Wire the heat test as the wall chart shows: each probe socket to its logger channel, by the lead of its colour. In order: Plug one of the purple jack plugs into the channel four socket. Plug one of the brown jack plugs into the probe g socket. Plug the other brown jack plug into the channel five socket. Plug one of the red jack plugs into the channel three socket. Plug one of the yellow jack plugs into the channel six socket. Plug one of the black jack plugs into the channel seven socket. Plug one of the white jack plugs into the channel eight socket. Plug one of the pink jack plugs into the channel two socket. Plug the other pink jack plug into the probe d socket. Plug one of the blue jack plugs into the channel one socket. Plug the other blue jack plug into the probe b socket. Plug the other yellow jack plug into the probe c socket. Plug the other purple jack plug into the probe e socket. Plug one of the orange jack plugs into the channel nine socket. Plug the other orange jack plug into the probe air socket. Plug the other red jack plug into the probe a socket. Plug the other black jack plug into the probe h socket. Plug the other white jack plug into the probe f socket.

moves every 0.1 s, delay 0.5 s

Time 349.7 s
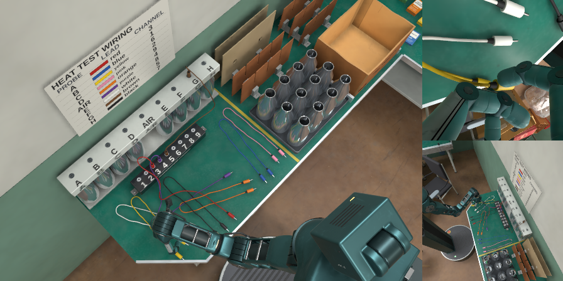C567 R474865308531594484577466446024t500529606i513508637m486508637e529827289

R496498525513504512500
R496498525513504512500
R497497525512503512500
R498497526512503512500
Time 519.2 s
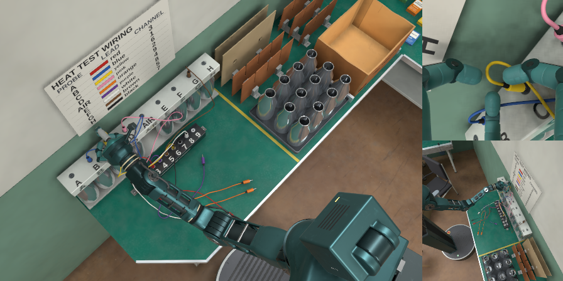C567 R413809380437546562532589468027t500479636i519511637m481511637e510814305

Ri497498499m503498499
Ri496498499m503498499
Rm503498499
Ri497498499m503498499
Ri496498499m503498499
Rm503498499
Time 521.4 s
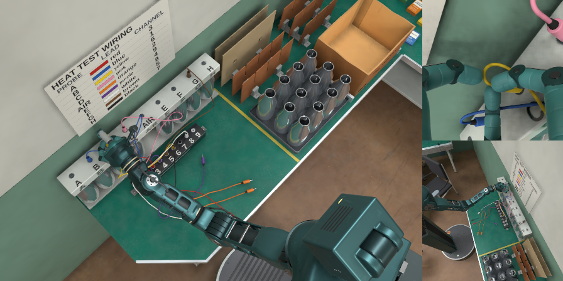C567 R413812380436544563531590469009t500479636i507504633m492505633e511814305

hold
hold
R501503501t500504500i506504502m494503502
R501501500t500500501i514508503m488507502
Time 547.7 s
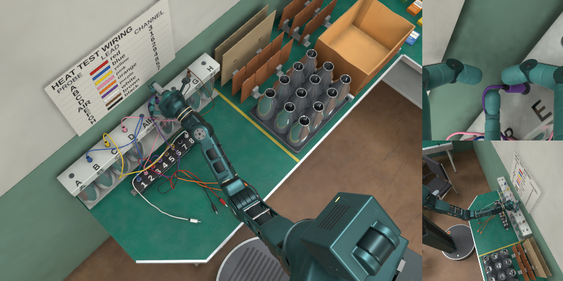C567 R454809421436545563532589468024t500478637i517510637m483510638e529814324

Ri496498498m504498498
Ri496498498m504498498
Ri497498499m504498498
R500501500i497498499m504498498
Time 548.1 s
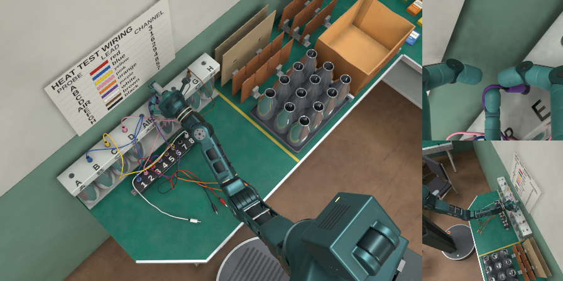C567 R454809421436545563532589468017t500478637i512507636m488507637e529814324

R500506501i496498498
R500512501m504498498
R500517500i496498498
R500520500m504498498
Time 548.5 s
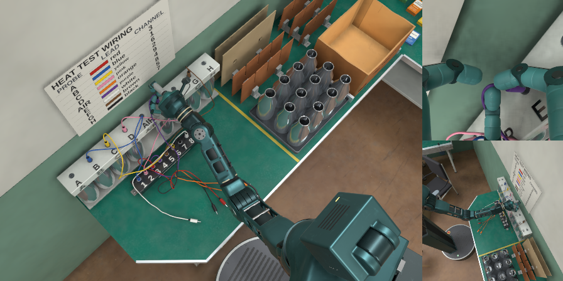C567 R454809421436545563532589468011t500478637i509505635m491505635e529814324

R499521501
R498518502
Rm503498499
R499517501i498499500
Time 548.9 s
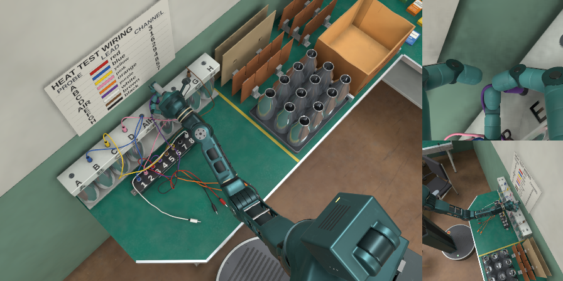C567 R454810421436544563531590469010t500478637i507504634m492504634e529814324

R499511501
R499506501
R500505501
R500505500
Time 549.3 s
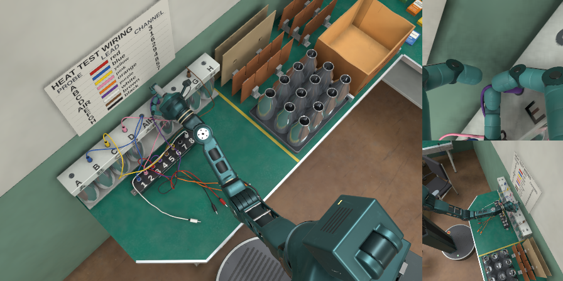C567 R454812421436543563531590470010t500478637i507504633m492505634e529813324

hold
hold
R500504500t500503500i509505503m492505502
R500501500t500501500i514508503m487508502
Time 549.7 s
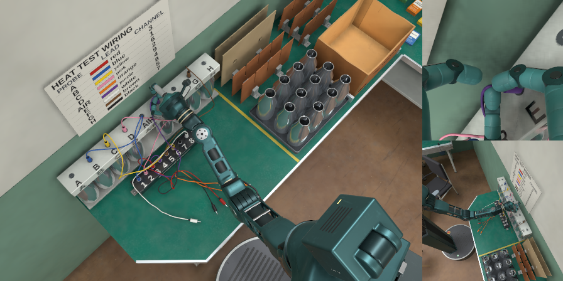C567 R454812421436545563532589469010t500478637i507504634m492505634e529814324

R503500496i515509503m485508502
R508495492t500499500i507504501m489507501
R513495487t500499500i501500500m493504501
R517494483i498499500
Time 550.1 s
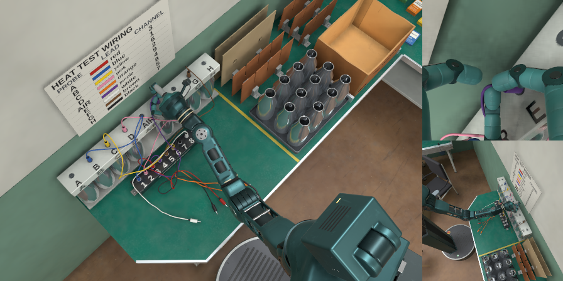C567 R454812421436545563532589469010t500479637i508504634m492505635e529814324

R522495479500499498500i498499500m501500500
R526499476499497495500m505497500
R526507477497495490500
R525514480495494486500m504498500
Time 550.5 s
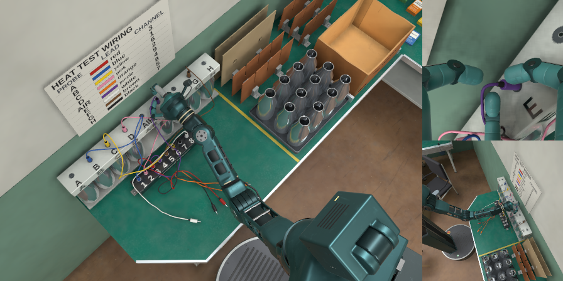C567 R456811419437545563532589468031t500480637i521512637m478513636e532817321

R524519482494494484500
R522520483494494483500
R522521484494494483500
R522522484493494483500
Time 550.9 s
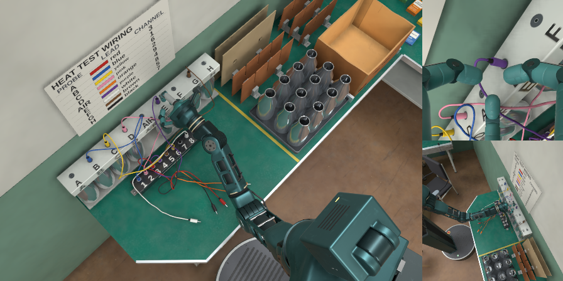C567 R466810409437549560538587468029t500479637i519511637m478512637e538823314

R522522484493495483500
R521521483493495483500
R521521483493495483500
R522521484493495483500
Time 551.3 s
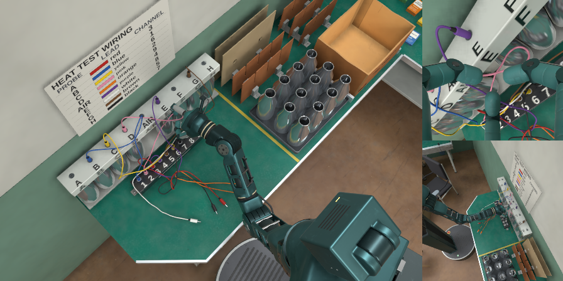C567 R477819401447568550560572466027t500479637i519511637m481511637e542824313

R522521483493495483500
R522521483493496484500
R522522482493496484500
R523521482492495483500
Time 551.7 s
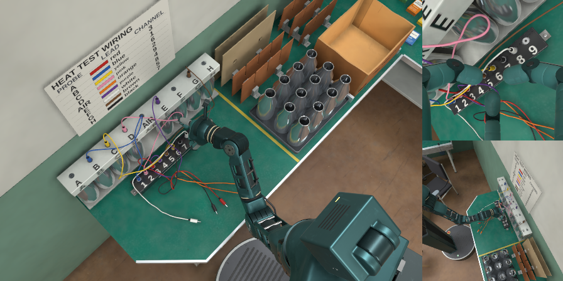C567 R487829393463584539579551465027t500479637i519511637m481511637e543824313

R522520482492495483500
R522520483492495483500
R523521482492495483500
R523520482493496484500
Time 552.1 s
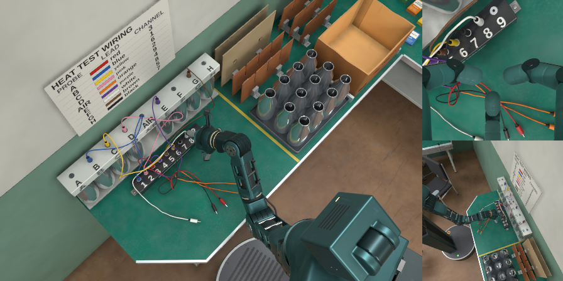C567 R498839385483595528591526467027t500479637i519511637m481511637e544825312

R522520481493496484500
R522520481492495484500
R522521482492495484500
R522521483492495484500
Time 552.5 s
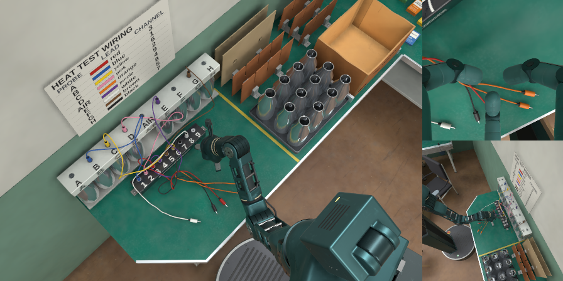C567 R509848377507598516596498473027t500479637i519511637m481511637e544825311

R521521483492495484500
R518521484493495486500
R513517488494496489500
R509512492496497492500
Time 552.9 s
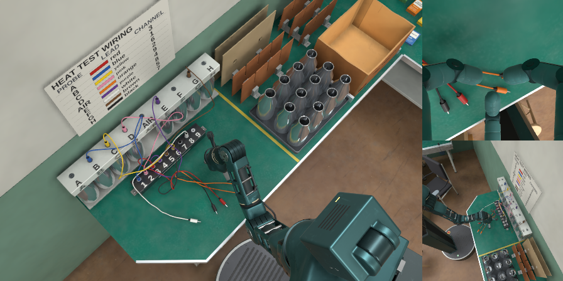C567 R519857368529595506594472482027t500479637i519511637m481511637e544827307

R505506496
hold
hold
hold
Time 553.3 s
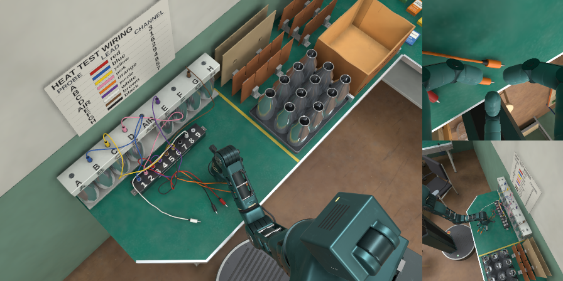C567 R529866361550587499586450493027t500479637i519511637m481511637e544828304

Rt500508507
Rt500510506
Rt500517496
Rt500521488
